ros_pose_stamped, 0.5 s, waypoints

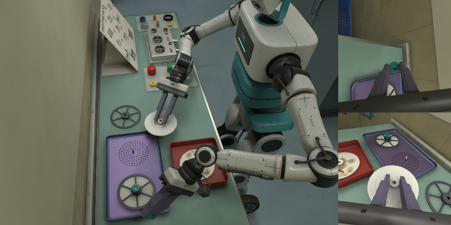R 480 156 958, 42 68 -60, 85 -53 -1, 26. L 536 550 980, 70 36 -62, 62 13 77, 27. Camera 497 879 1813, -5 -66 -75, -100 8 0
right_pose: {position: {x: 0.4800, y: 0.1562, z: 0.9579}, orientation: {x: -0.784, y: -0.432, z: -0.388, w: 0.217}}
right_gripper: {position: 0.0258}
left_pose: {position: {x: 0.5361, y: 0.5500, z: 0.9798}, orientation: {x: 0.529, y: 0.727, z: 0.391, w: 0.195}}
left_gripper: {position: 0.0271}

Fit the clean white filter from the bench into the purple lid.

right_pose: {position: {x: 0.5860, y: 0.2531, z: 0.9579}, orientation: {x: -0.831, y: -0.331, z: -0.415, w: 0.166}}
right_gripper: {position: 0.0200}
left_pose: {position: {x: 0.5362, y: 0.5499, z: 0.9797}, orientation: {x: 0.530, y: 0.727, z: 0.391, w: 0.195}}
left_gripper: {position: 0.0181}
